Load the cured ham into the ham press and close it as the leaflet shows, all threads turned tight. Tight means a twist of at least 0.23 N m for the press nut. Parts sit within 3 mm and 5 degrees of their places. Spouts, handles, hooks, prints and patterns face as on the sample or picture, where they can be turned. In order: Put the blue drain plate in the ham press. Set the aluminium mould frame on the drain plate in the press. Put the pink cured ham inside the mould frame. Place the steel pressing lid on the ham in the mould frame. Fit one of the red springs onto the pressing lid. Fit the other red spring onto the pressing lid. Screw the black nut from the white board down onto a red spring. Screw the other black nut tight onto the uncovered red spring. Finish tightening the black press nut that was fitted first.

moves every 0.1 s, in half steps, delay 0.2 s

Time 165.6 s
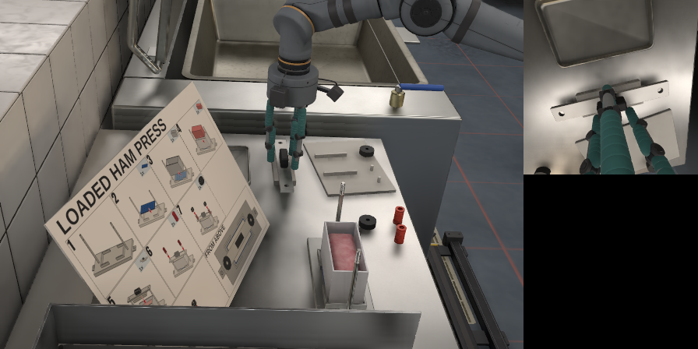C532 R522665531500600500447500585049e577576513

hold
hold
hold
hold
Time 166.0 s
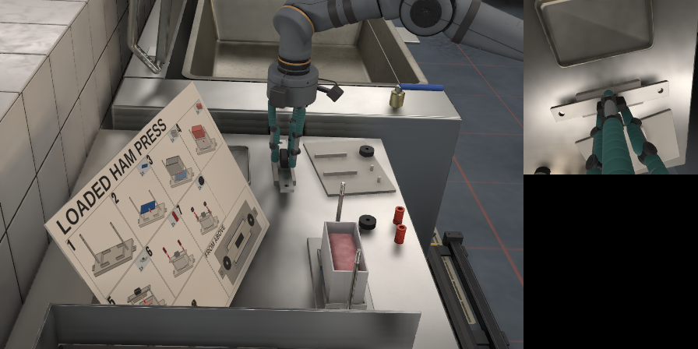C532 R522665530500600500447500585027e577576513

hold
R500498500500500500490
R500492500
R500486500
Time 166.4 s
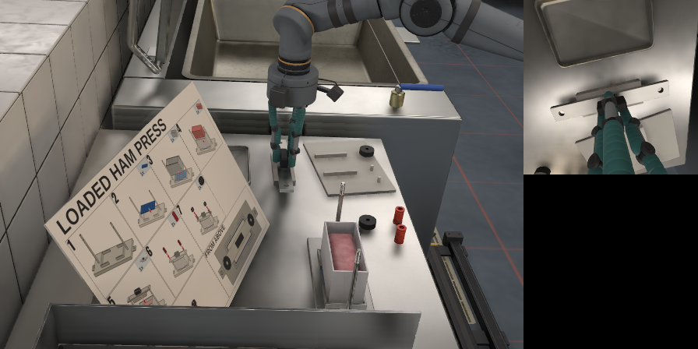C532 R522665530500600500447500585026e577576513

R500488500
hold
hold
hold
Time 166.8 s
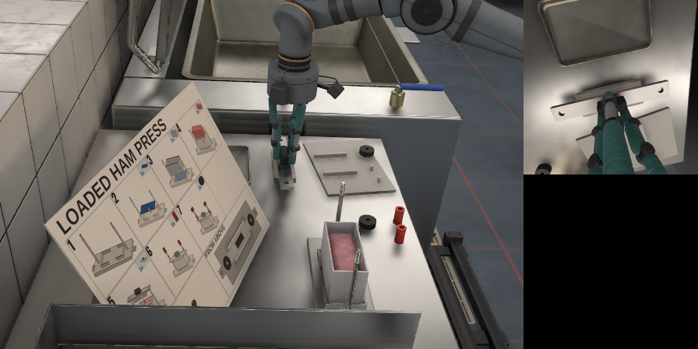C532 R522663530500600500447500585026e577575513

R500498500
hold
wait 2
R504492480
R504482457
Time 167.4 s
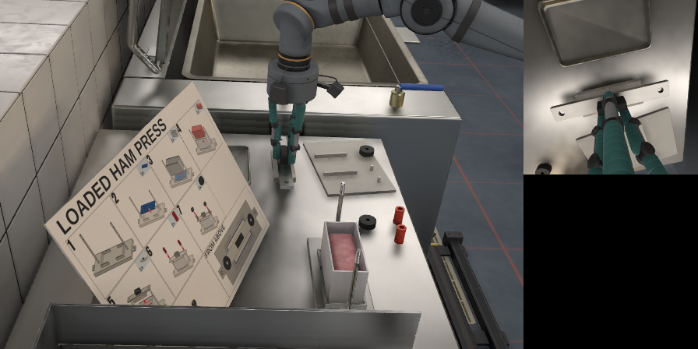C532 R522663531500600500447500585026e577576513

R504470430500502500500
R504462411
R500460402
R498460401
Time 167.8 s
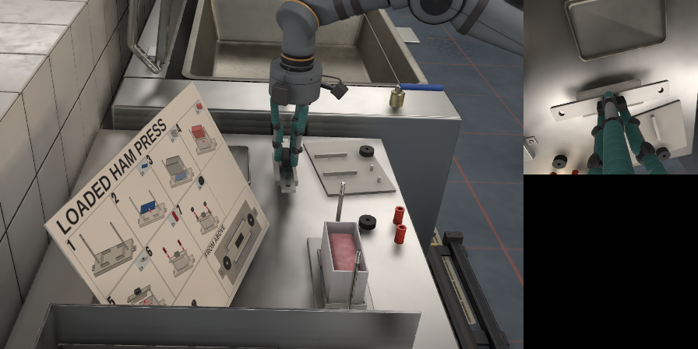C532 R523659520500600500448500585026e578569508

R500460402
R505458401
R511458401
R513458402
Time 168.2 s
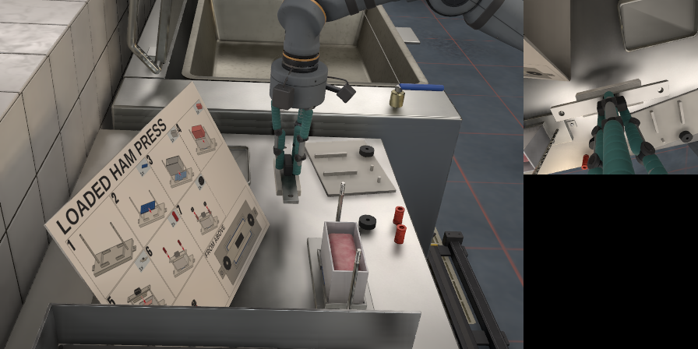C532 R523650498500600500448500585026e579561495

R514458404
R516458405
R519458403
R522460404500502500500
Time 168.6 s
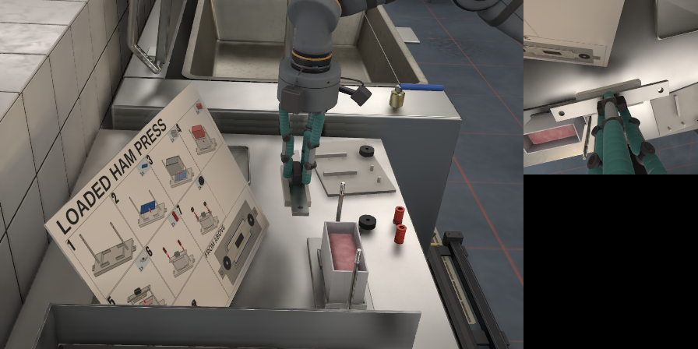C532 R525641477500600500448499585026e582555482

R526460406
R532462407
R545470413
R556480425e536474469
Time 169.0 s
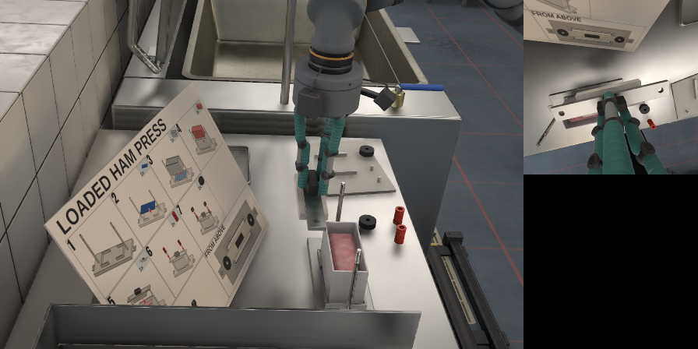C532 R530632456499600501449499586026e586550470

R556492452
R547502483499502498500
R528504498499502498500
hold
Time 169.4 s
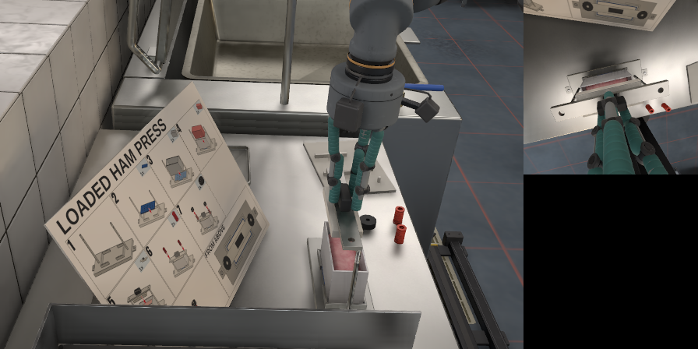C532 R541629442499600501449499586026e594544463

hold
hold
R498502499
R498506499
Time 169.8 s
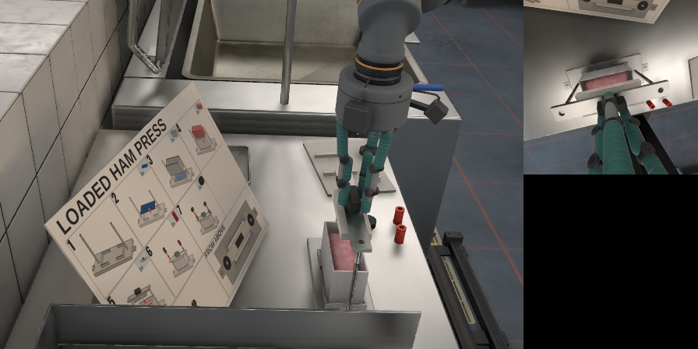C532 R543629442500600501449499586026e596542463

R498510499
R500510500
R502510501
R500510500
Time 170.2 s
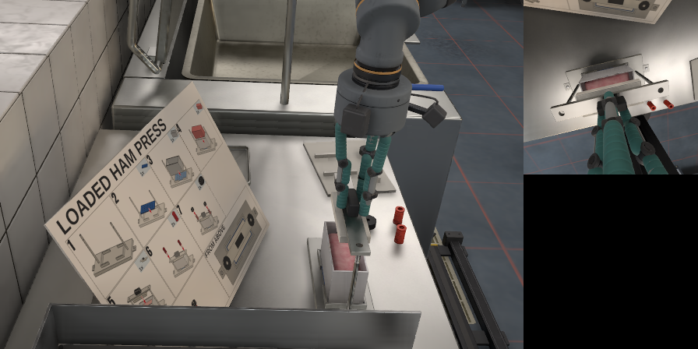C532 R543631442500600501449499586026e596543463

R500506500
R500502500
hold
hold
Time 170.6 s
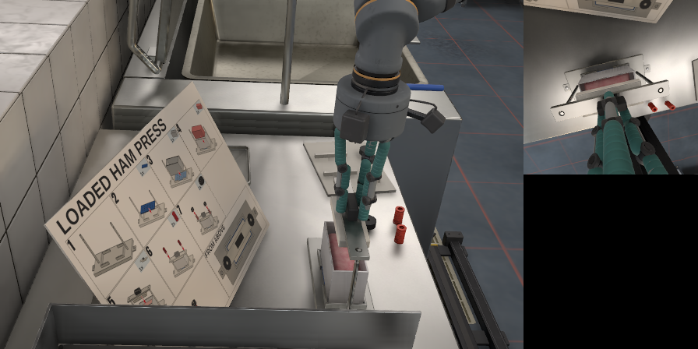C532 R543633442500600501449499586026e595543463

R500516500
R500534500
R500544500
R502546501
R499542502499500502500
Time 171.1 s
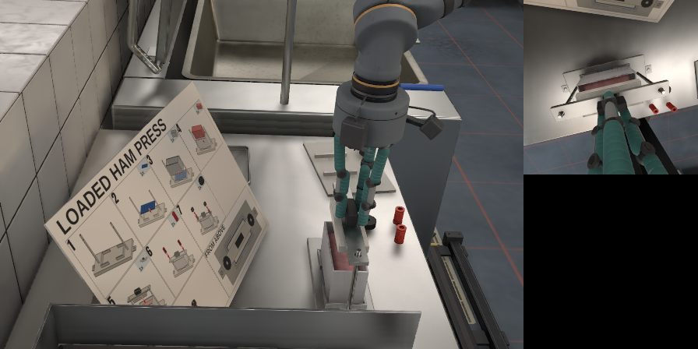C532 R543637442500600501449499586026e594544463

R499534502
R500520500
R501510498
hold
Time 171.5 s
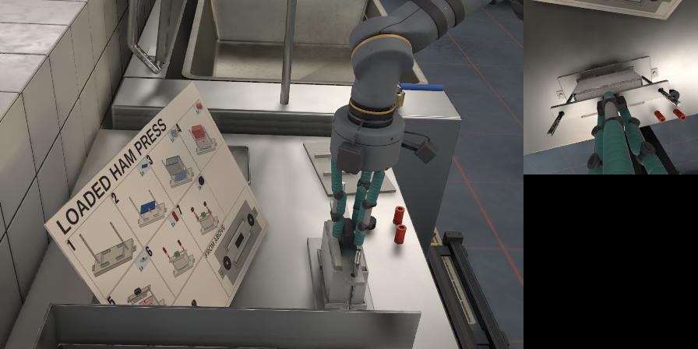C532 R543646442499600501449499586026e592547462

hold
R500502500500500500513
hold
hold
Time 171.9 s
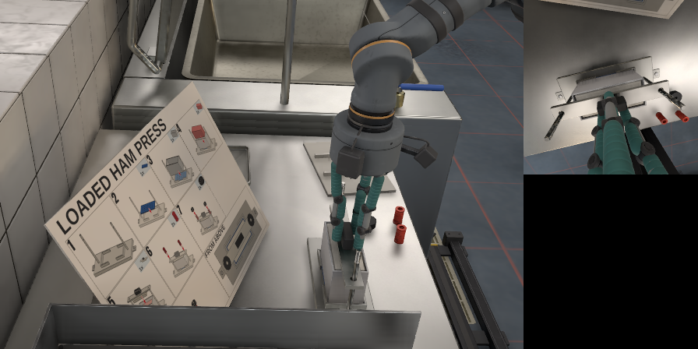C532 R543647442499600500449499586026e592547462

hold
R501496502500498500500
R498482512500492500500
R498466527500484500500
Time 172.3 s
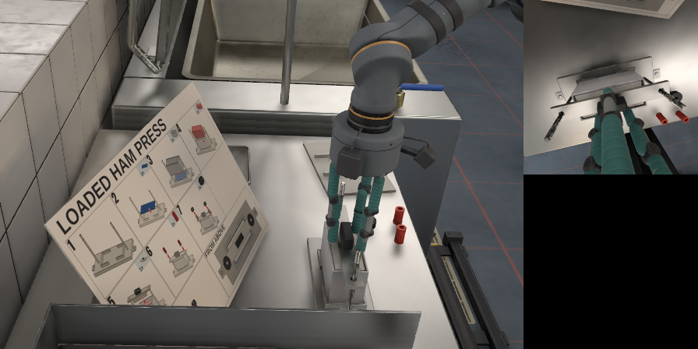C532 R543647442499600500449499586039e592547462

R510462545500474500500
R527474556501466498500
R548502562501464498500
R565528561500464500500
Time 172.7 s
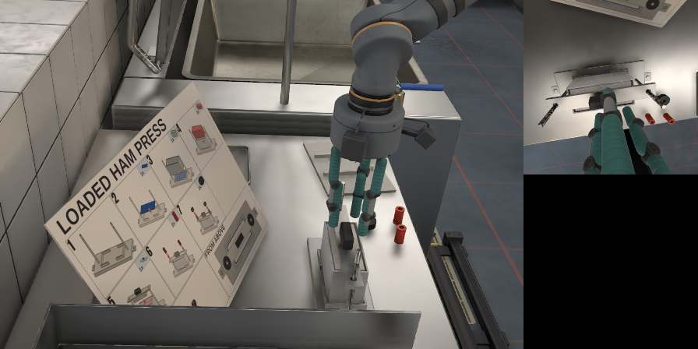C532 R544641447499600500439499579039e595544466

R576546560500462500500
R576554558501462498500
R573560557501464498500
R566562551501466498500
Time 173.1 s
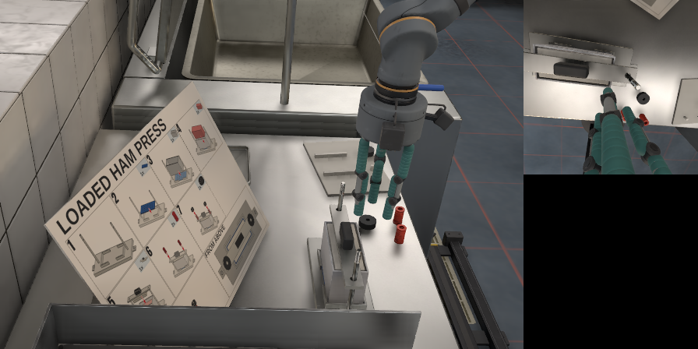C532 R557646461499600500419499559039e603538476

R552552541501472498500
R537538530502480499500
R518520516502488499500
R505506504501496498500
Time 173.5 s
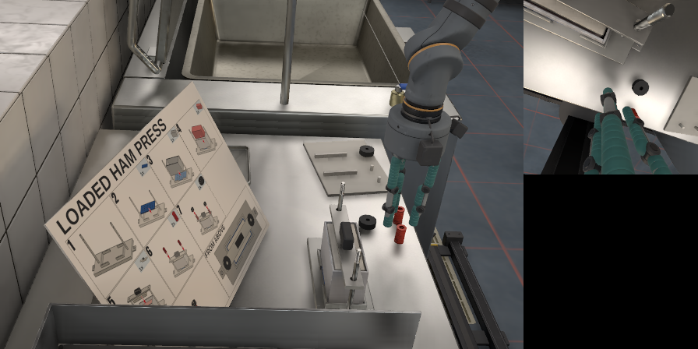C532 R571659471499600500407499537039e605538482

hold
R500500500
R500504500
R500516500
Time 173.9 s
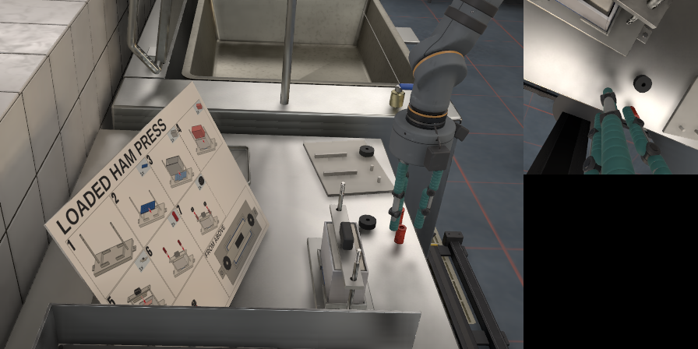C532 R574661473500600501405500532039e604538483

R500530500498502499500
R500536500
R499534502500500500500
R500520500
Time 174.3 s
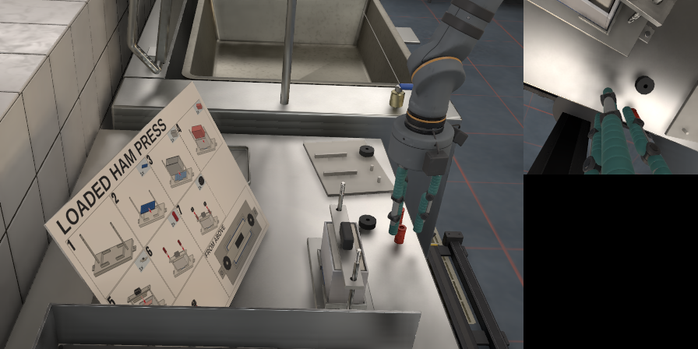C532 R574665473500600500405500532039e602540482

R500506500
hold
R502500501500500500474
R500500500
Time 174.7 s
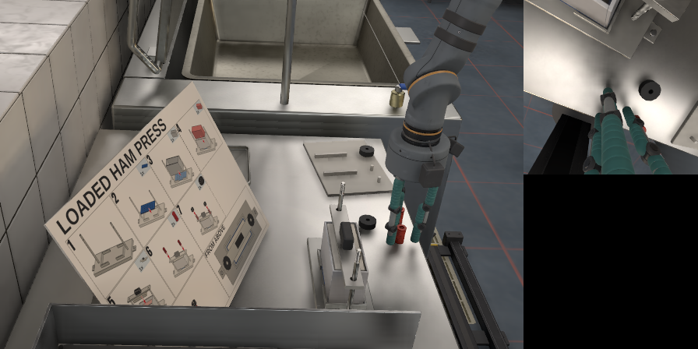C532 R573669473501600500405500532039e599543481

hold
hold
hold
hold
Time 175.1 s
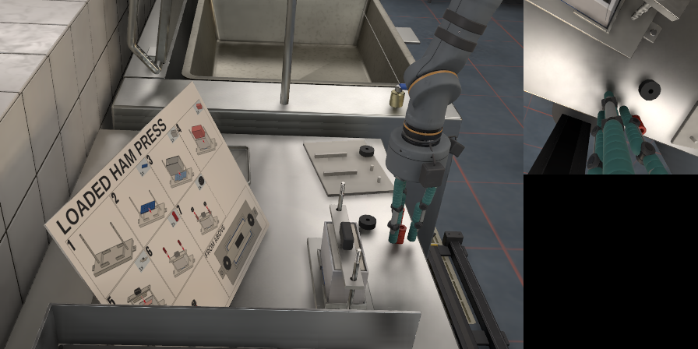C532 R574669473501600500405501533023e599543481

R500498500
R500492500500500500496
R500486500
hold
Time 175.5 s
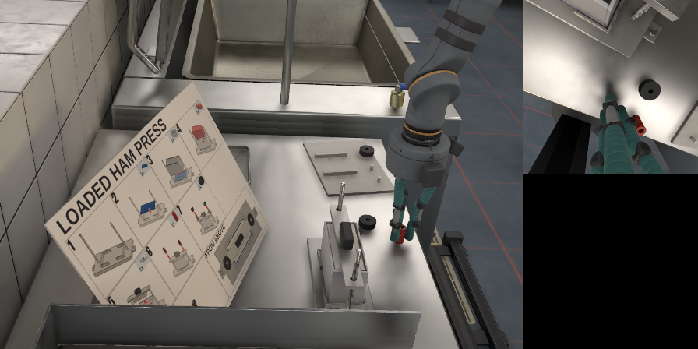C532 R573669473501600500405500533016e599543481

R500496500
hold
hold
hold
hold
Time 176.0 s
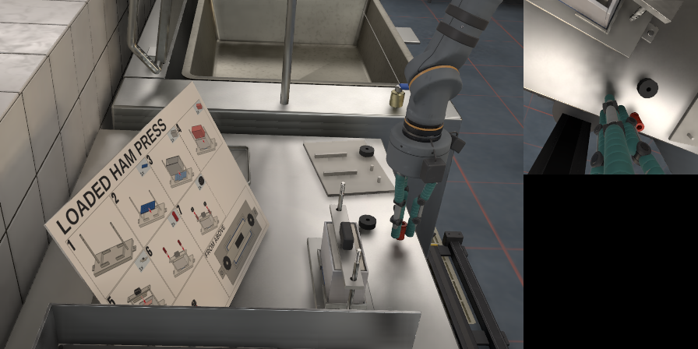C532 R573667473501600500405501532016e600542482

R491490487
R481478471
R471464452
R463454437
R461448430
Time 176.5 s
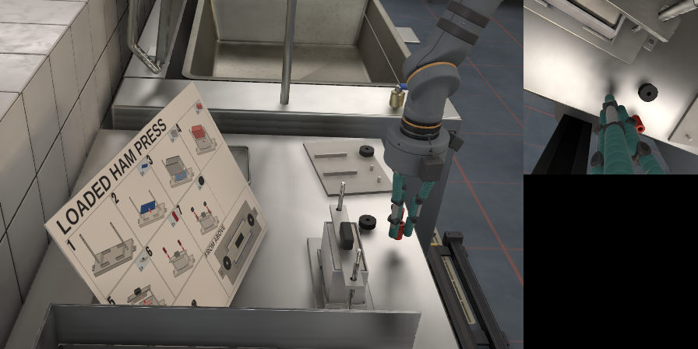C532 R571664469501600500405501533016e600541480

R461448428
R461448428
R461446428
R461446428
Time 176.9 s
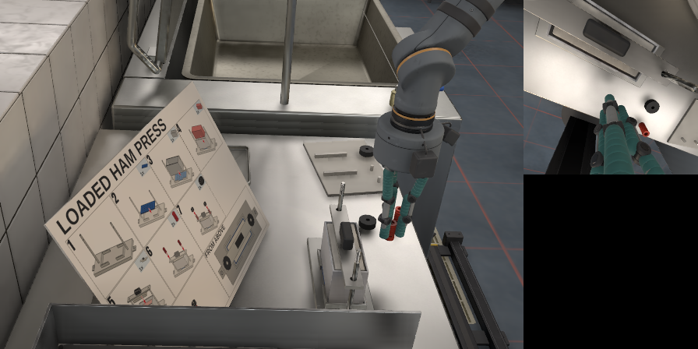C532 R562653454501600500405501533016e601540473

R461446430
R459444429
R458444431
R458448431499500502500
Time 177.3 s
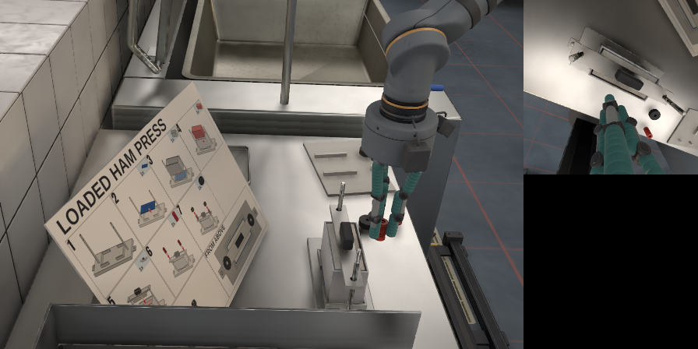C532 R553640439501600500405501533016e600541464

R458456433
R467478444
R477500460
R487506479
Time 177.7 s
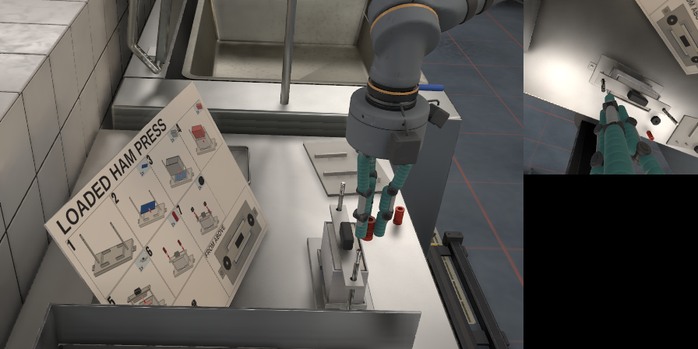C532 R544630424500600500406500533016e596546453

hold
hold
hold
R500502500
